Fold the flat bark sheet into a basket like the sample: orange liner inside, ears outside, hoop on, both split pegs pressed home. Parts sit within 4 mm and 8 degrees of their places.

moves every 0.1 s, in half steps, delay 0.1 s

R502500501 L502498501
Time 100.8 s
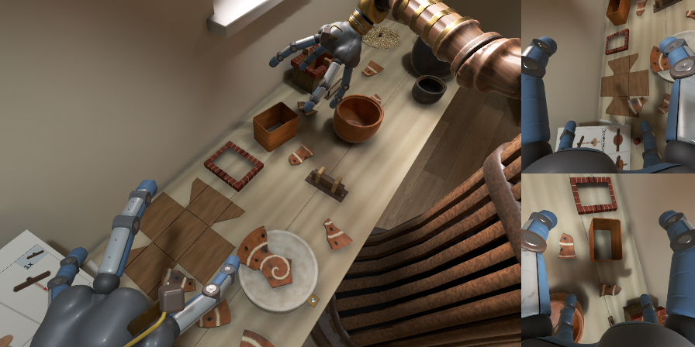C556 R533628411442581489504517599195t500390679i609500679m500609679r391500679e605560320 L463597278502560580600504495195t500610679i610500679m500390679r390500679e565565229

B496501497
B484504488
B469508476
B457512466
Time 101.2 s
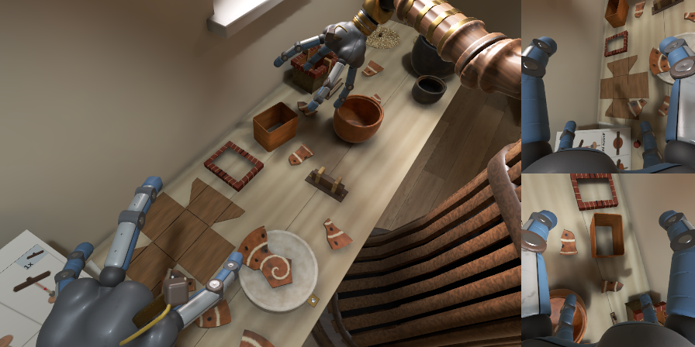C556 R539629412443581490507517598195t500390679i609500679m500609679r391500679e608560320 L465598281505560580600503492195t500610679i610500679m500390679r390500679e566565229

B449514461
B446515459
B449514460
B457513465
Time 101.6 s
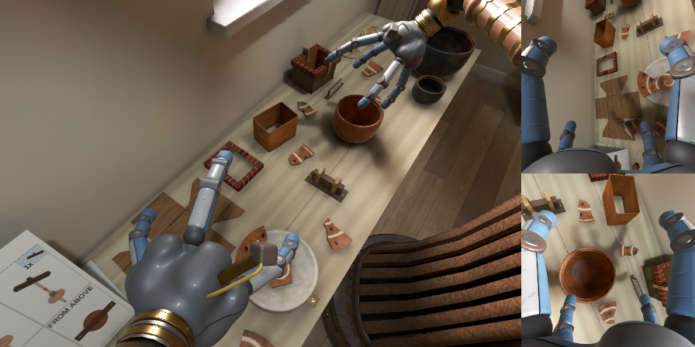C556 R576628412441581497518517597195t500390679i609500679m500609679r391500679e630560313 L488596290513560579598504480195t500610679i610500679m500390679r390500679e579565228

B468509474
B482505485
hold
hold
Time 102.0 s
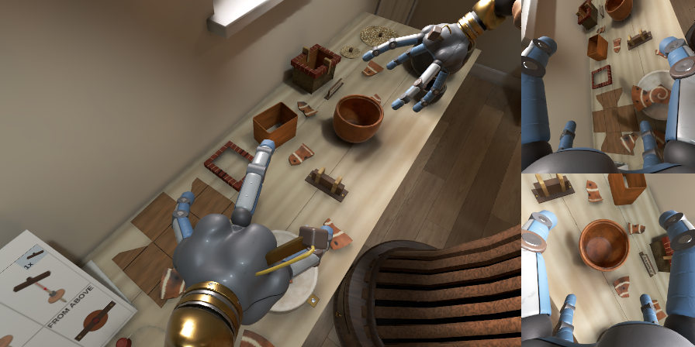C556 R595627410441580502525516595195t500390679i609500679m500609679r391500679e645560307 L498596294519560578596504474195t500610679i610500679m500390679r390500679e586564225

hold
hold
hold
hold
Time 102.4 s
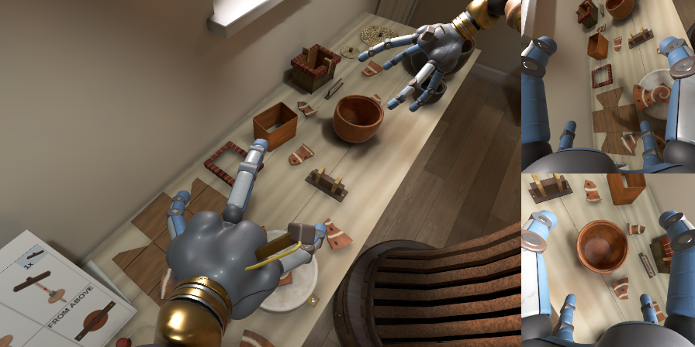C556 R593628411441581501525517595195t500390679i609500679m500609679r391500679e645560307 L496597295519560578596503474195t500610679i610500679m500390679r390500679e586564226

hold
hold
hold
hold
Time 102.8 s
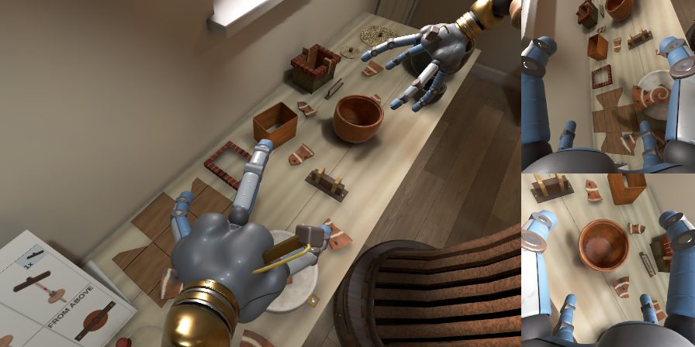C556 R594628410441581501525517595195t500390679i609500679m500609679r391500679e645560306 L497597295519560578596504474195t500610679i610500679m500390679r390500679e587565225

hold
R501498502
R497496504501496502500
R491494504504494503500
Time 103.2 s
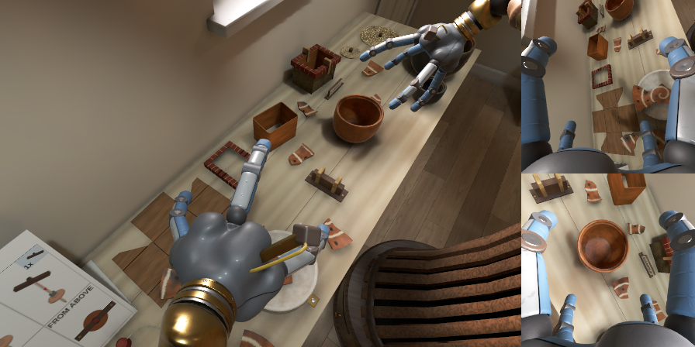C556 R593628411441581501524517596195t500390679i609500679m500609679r391500679e645560307 L497597295519560578596504474195t500610679i610500679m500390679r390500679e586565225

R484492508505492502500
R477488511505490502500
R470486512506486504500
R466484512509484505500
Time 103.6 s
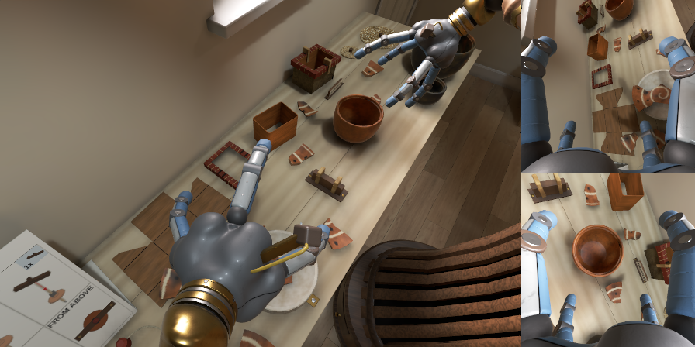C556 R588626412440580500517513598195t500390679i609500679m500609679r391500679e646562309 L497597295519560578596504474195t500610679i610500679m500390679r390500679e586565225

R462482514509482505500
R458478514509478505500
R452476512512476505500
R447474510512476505500e501512539
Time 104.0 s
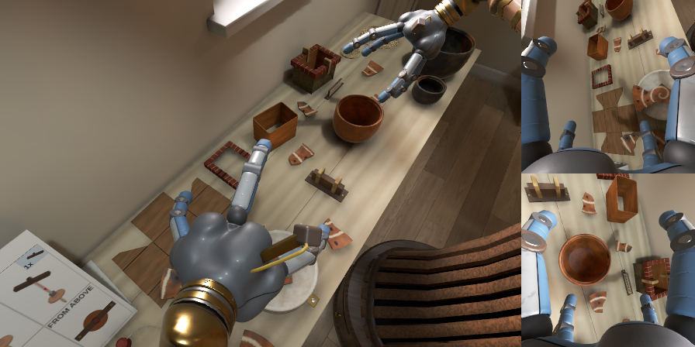C556 R579621415438578496502506600195t500390679i609500679m500609679r391500679e649564316 L497597295519560578596504474195t500610679i610500679m500390679r390500679e586565225

R441472507512474505500
R437470504514470506500
R434466501515468508500
R432464498515466508500
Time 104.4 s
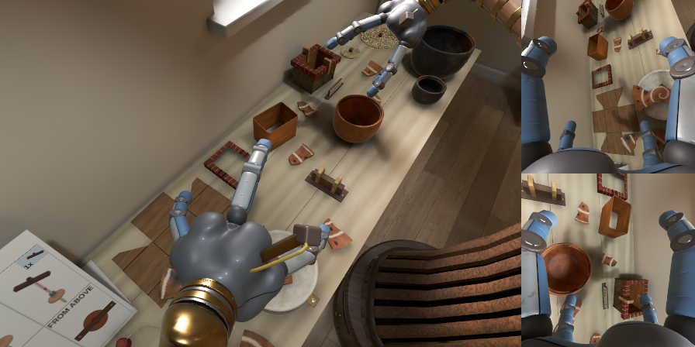C556 R565615416436576490480496598195t500390679i609500679m500609679r391500679e650567326 L497597295519560578596504474195t500610679i610500679m500390679r390500679e586565225

R429464492517464507500
R429464486517464507500
R430462481517462507500
R430462474519460506500
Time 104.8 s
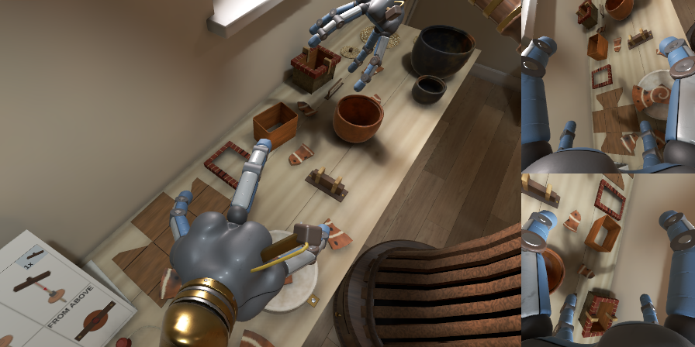C556 R549607414437575482454482587195t500390679i609500679m500609679r391500679e651569339 L497597295519560578596504474195t500610679i610500679m500390679r390500679e587565225

R429462468519458506500
R431464463519456506500
R434464457519456506500
R438466450518456505500
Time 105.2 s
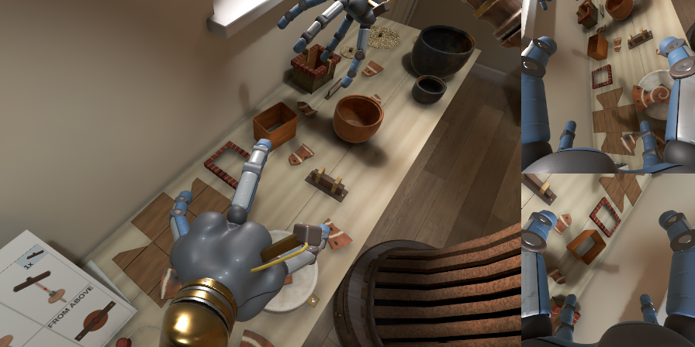C556 R533600406441576473430469564195t500390679i609500679m500609679r391500679e649570353 L497597295519560578596504474195t500610679i610500679m500390679r390500679e587565225

R443468448518454505500
R447470446521454506500e475488572
R451472441520454504500
R458476441520454504500
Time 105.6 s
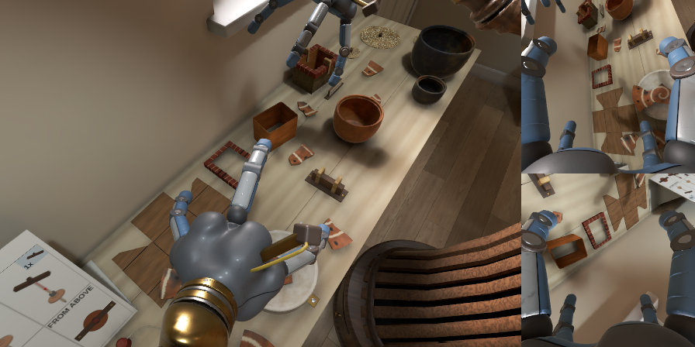C556 R520593394450580466414459530195t500390679i609500679m500609679r391500679e644568368 L497597295519560578596504474195t500610679i610500679m500390679r390500679e587565226

R462478436520454504500
R467482438519456502500e461478566
R472484438519456502500e459474567
R478486442519456502500e456470560
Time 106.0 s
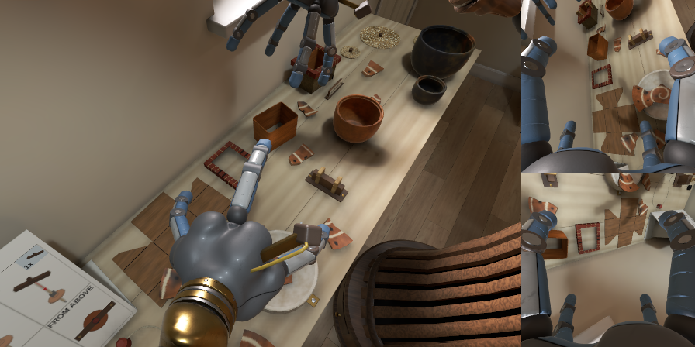C556 R512589380462585463410456492195t500390679i609500679m500609679r391500679e636564382 L497597295519560578596504474195t500610679i610500679m500390679r390500679e587565226

R483490444518456500500e453468554
R487492446518458500500e449466551
R489492450518460500500e450466547
R493494454517460498500e448464543
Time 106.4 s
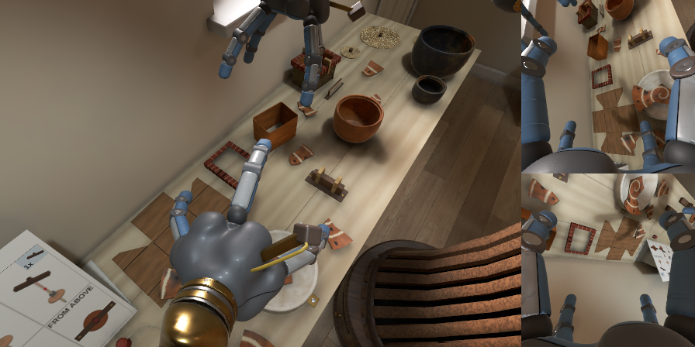C556 R508588368474590466419461457195t500390679i609500679m500609679r391500679e627558394 L497597295519560578596504474195t500610679i610500679m500390679r390500679e587565226

R495496458519462497500e448462539
R498498463519464497500e450462534
R499500467517464498500e451462528
R501498470514466497500e452462526
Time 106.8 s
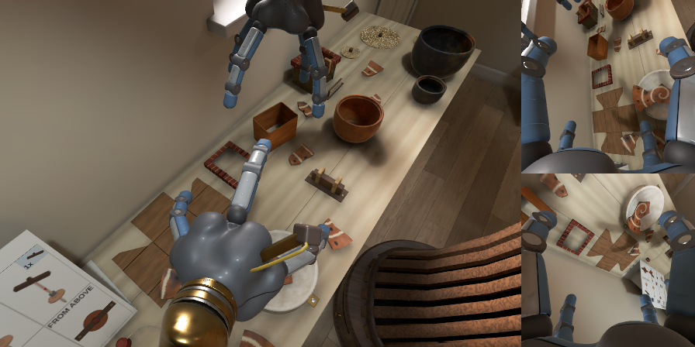C556 R507588359485595473435471430195t500390679i609500679m500609679r391500679e616550402 L497597295519560578596504474195t500610679i610500679m500390679r390500679e587565226

R501498475514470497500e453462523
R503500479516472497500e456464519
R503500483514474497500e456464515
R502498486514476497500e460466513
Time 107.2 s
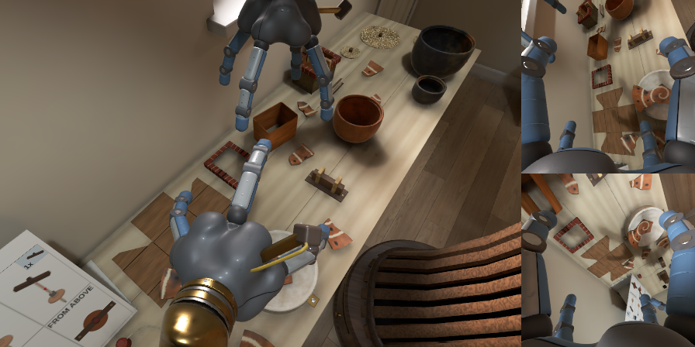C556 R507588354493598483453481414195t500390679i609500679m500609679r391500679e606542407 L497597295519560578596504474195t500610679i610500679m500390679r390500679e587565226

R504498489513476498500e461468510
R504498489512478497500e464470509
R502498495510482497500e467472505
R502498495510484497500
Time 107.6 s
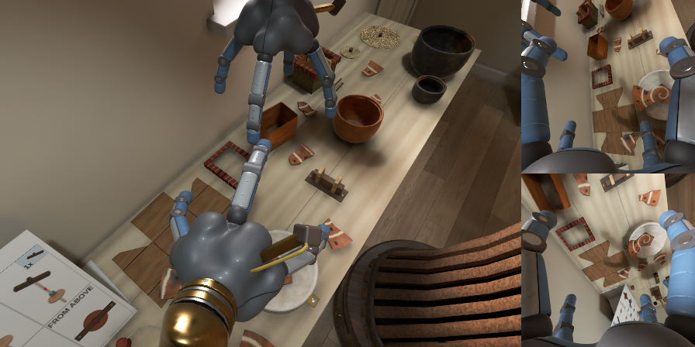C556 R507588352497600492468491406195t500390679i609500679m500609679r391500679e599536410 L497597295519560578596504474195t500610679i610500679m500390679r390500679e587565226

R503496496508488498500e474476502
R503498496508490498500
R501498497506490499500
R504498498504492498500
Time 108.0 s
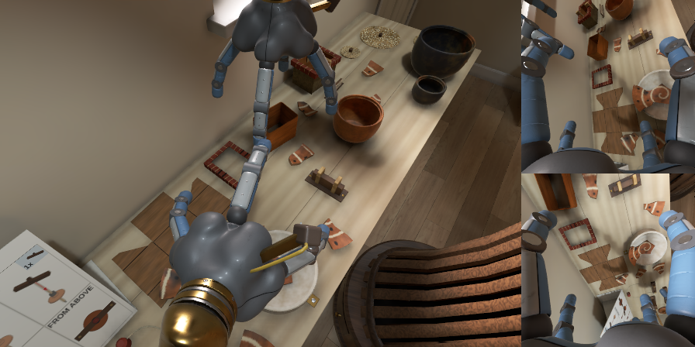C556 R507588351499600498478498403195t500390679i609500679m500609679r391500679e594531411 L497597295519560578596504474195t500610679i610500679m500390679r390500679e587564226

R504498500504494498500e486488503
Re488488503
hold
hold
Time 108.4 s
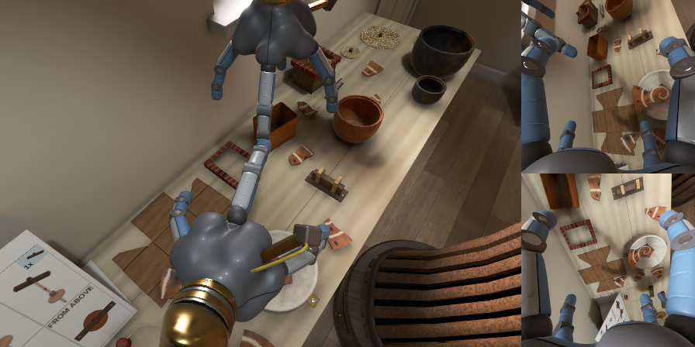C556 R507588351500600500481500402195t500390679i609500679m500609679r391500679e592529411 L497597295519560578596504474195t500610679i610500679m500390679r390500679e587565226

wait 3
R504498500
R504496500
hold
hold
R501498502500494500500t500501500i499500500m500499500r501500500 L490494498494510510500t500499500i499500500m500501500r501500500
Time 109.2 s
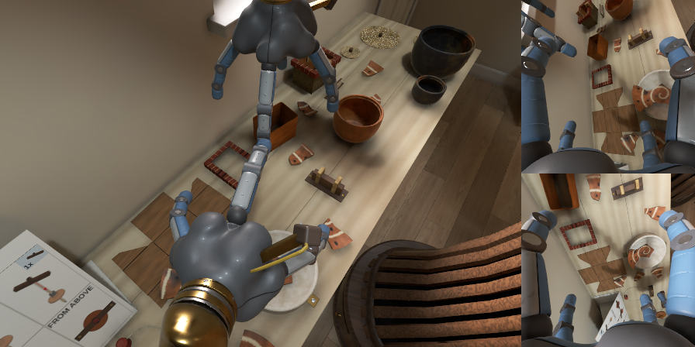C556 R507588351500600500481500402195t500390679i609500679m500609679r391500679e592529411 L497597295519560578596504474195t500610679i610500679m500390679r390500679e587565226

R498496505500488500500t500507500i494500500m500494500r506500500 L477488498487520520500t500493500i493500500m500507500r507500500
R495494507500486500500t500512500i488500500m500488500r512500500 L472486498484524521500t500488500i488500500m500512500r512500500
R493494508500486500500t500511500i489500500m500489500r511500500 L473488500484524521500t500489500i488500500m500512500r512500500
R495494507500486500500t500508500i489500500m500489500r511500500 L475488499485526523500t500492500i489500500m500511500r511500500
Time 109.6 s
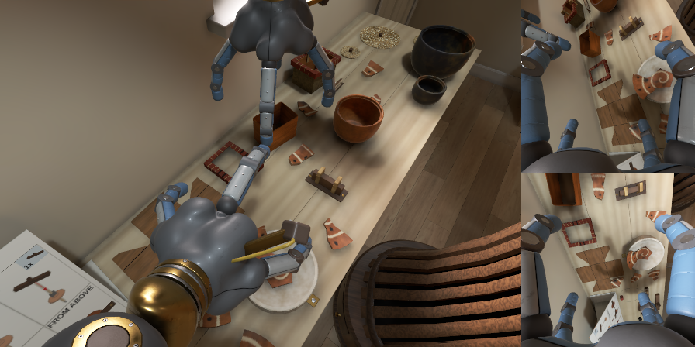C556 R506587353500600500490500401181t500400679i600500679m500600679r400500679e591527412 L492595294521569569590513459181t500600679i600500679m500400679r400500679e580562223

R496494506501486502500t500505500i496500500m500496500r504500500 L475486499485524523500t500495500i489500500m500511500r511500500
R495494504501486502500t500505500i496500500m500496500r504500500 L475486499484524521500t500495500i489500500m500511500r511500500
R495494504498486501500t500505500i496500500m500496500r504500500 L477488498484524521500t500494500i489500500m500511500r511500500
R496494506498486501500t500500499 L475488499485524523500t500493500i489500500m500511500r511500500
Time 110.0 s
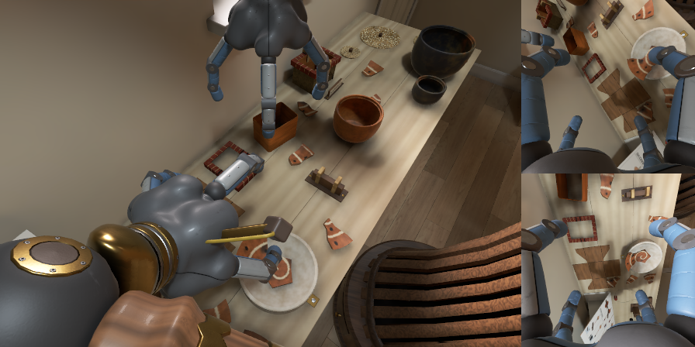C556 R504586354500600500501500400166t500408679i593500679m500593679r407500679e590525413 L485593294521580556578521441160t500592679i587500679m500413679r413500679e570557221

R495494509500486500500t500501500 L475486499485524523500t500492500i489500500m500511500r511500500
R495494507500486500500t500499500m500498500r502500500 L475486499484524521500t500491500i488500500m500512500r512500500
R496494506500486500500t500504501i493500501m500493501r507500501 L475488499484522521500t500491500i495500500m500505500r505500500
R496496506500486500500t500499500i499500500m500499500r501500500 L478488500485524523500t500491500i495500500m500505500r505500500
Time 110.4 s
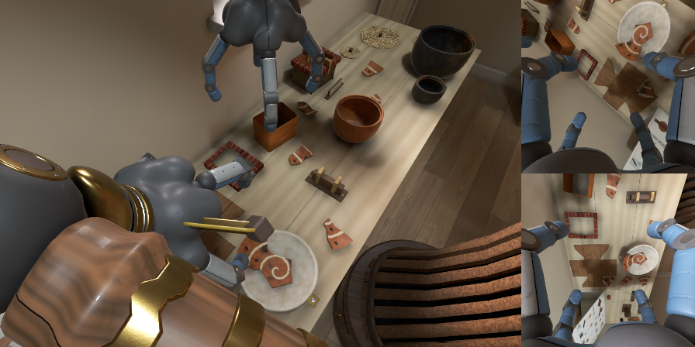C556 R502585355500600500512500401162t500409679i590500679m500590679r410500679e589523414 L479591293516589542561525425136t500582679i574500679m500426679r426500679e562552220

R496494506500486500500t500505500i494500500m500494500r506500500 L478488500485524523500t500491500i497500500m500503500r503500500
R496494506500486500500t500500499i503500499m500503499r497500499 L477488498485524523500t500503500i499500500m500501500r501500500
R494494505501486502500 L477488498485524523500t500498499i492500499m500508499r508500499
R494494505501486502500t500498500 L475488499485522523500t500498500i499500500m500501500r501500500e470476493
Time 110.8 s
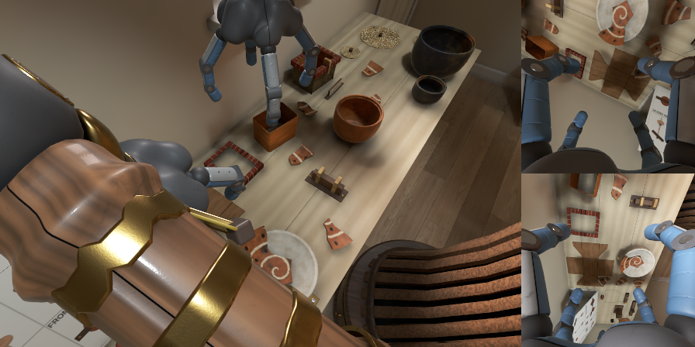C556 R501585357500600500523500403155t500412679i587500679m500587679r413500679e588521415 L473589292506596529541524412128t500577679i571500679m500429679r429500679e556549219

R496494506500488500500 L475490499486522520500
R496494506500488500500 L476488496486524520500t500499500i502500500m500498500r498500500
R495494507500486500500 L477488498485524523500t500497500i495500500m500505500r505500500
R495494507500486500500 L477488498485524523500t500498500i501500500m500499500r499500500
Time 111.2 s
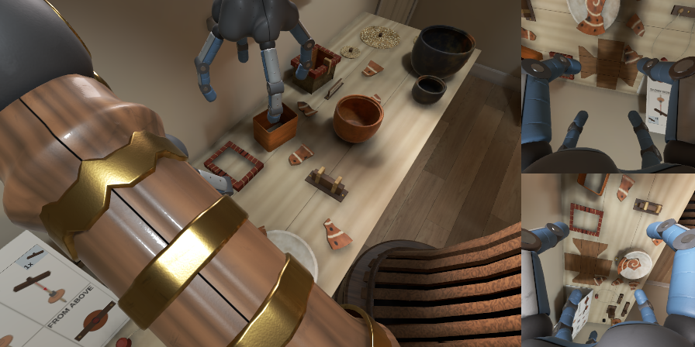C556 R499584358500600500533500406160t500410679i589500679m500589679r411500679e586519416 L466587291495598518520518404122t500573679i569500679m500431679r431500679e551545218

R496494506500486500500 L477490498485524523500t500497500i497500500m500503500r503500500
R496494506500486500500 L477490498485524523500i503500500m500497500r497500500
R496494506498486501500 L478490500485524523500
R496494506498486501500 L477488498485524523500
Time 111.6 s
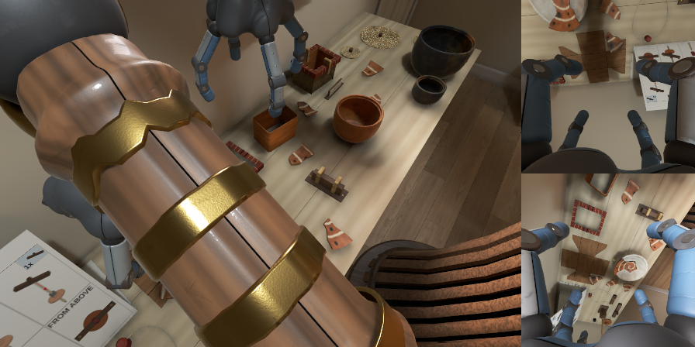C556 R498583360500600500543500410160t500410679i590500679m500589679r411500679e585516417 L460586291480598508499508400118t500570679i568500679m500432679r432500679e549542216

R495494507501486502500 L477488498485524523500
R495494507501486502500 L479490497484524521500
R495494507500486500500 L479492497486524520500
R496494506500488500500e487484500 L476490496486524522500
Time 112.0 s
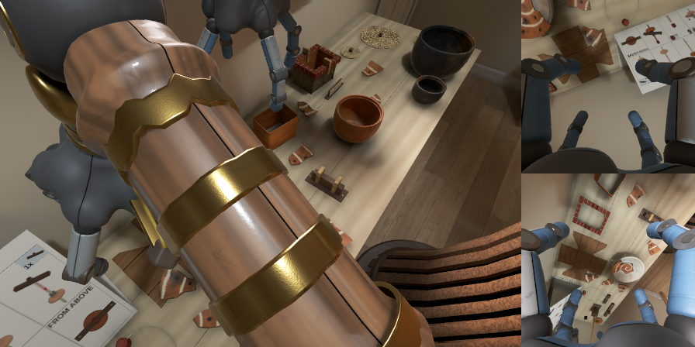C556 R496582361500600500553500415160t500410679i590500679m500589679r411500679e584514418 L454584290465594502480494402119t500570679i569500679m500431679r430500679e547540213

R495494504500486500500 L476490496485524523500
R496494506500486500500 L479490497485524523500
R495494507500486500500 L479490497486524522500
R495494507500486500500 L476490496486522522500e493488481
